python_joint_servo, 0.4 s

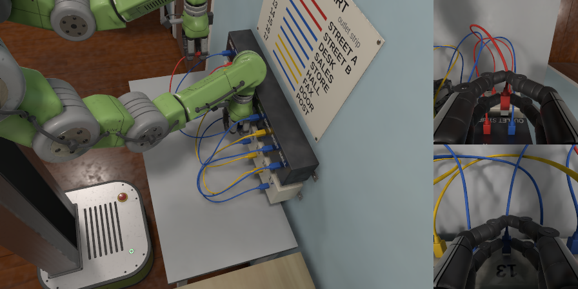R joints -21 23 16 55 142 116 74, 551 -12 118, -1 0 -100, 2 100 0, 0, tips 18 -2 146, 18 7 146, -18 12 146, -18 -11 145. L joints -3 -22 77 59 60 -149 -27, 470 182 258, 1 0 -100, 1 100 0, 0, tips 19 4 146, 18 -5 146, -18 -12 146, -18 11 146. Torso joints 808. Base. Camera 257 -530 925, 23 49 -84, 95 -29 10
right.servo_j([-0.372, 0.409, 0.279, 0.955, 2.472, 2.027, 1.285])
right.gripper.move(0.000)
right.move_thumb(0.018, -0.002, 0.146)
right.move_index(0.018, 0.007, 0.146)
right.move_middle(-0.018, 0.012, 0.146)
right.move_ring(-0.018, -0.011, 0.145)
left.servo_j([-0.045, -0.392, 1.348, 1.024, 1.056, -2.595, -0.476])
left.gripper.move(0.000)
left.move_thumb(0.019, 0.004, 0.146)
left.move_index(0.018, -0.005, 0.146)
left.move_middle(-0.018, -0.012, 0.146)
left.move_ring(-0.018, 0.011, 0.146)
torso.move(0.808)
base.move(0.000, 0.000, 0.000)

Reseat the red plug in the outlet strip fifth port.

right.servo_j([-0.367, 0.449, 0.259, 0.924, 2.484, 1.997, 1.294])
right.move_thumb(0.019, 0.029, 0.124)
right.move_index(0.018, -0.036, 0.112)
right.move_middle(-0.018, -0.030, 0.115)
right.move_ring(-0.018, 0.030, 0.115)
left.servo_j([-0.045, -0.384, 1.343, 1.018, 1.054, -2.593, -0.478])
left.move_thumb(0.019, -0.027, 0.123)
left.move_index(0.018, 0.038, 0.111)
left.move_middle(-0.018, 0.031, 0.114)
left.move_ring(-0.018, -0.033, 0.114)
